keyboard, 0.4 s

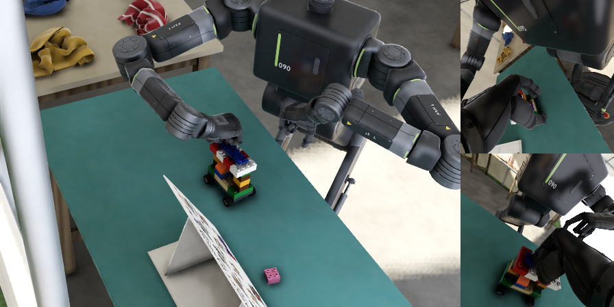R 88 1184 1286, 20 95 22, 81 -29 52, 0, tips 21 44 81, 17 49 125, 6 44 74, -10 40 66, -22 39 60. L 270 1138 1271, 0 100 0, 57 0 -82, 44, tips 15 -17 124, 23 -76 126, 7 -77 125, -10 -40 66, -21 -40 59. Base. Camera 1341, 6 69 72, 100 -8 0

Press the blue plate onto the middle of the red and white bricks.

R> w1
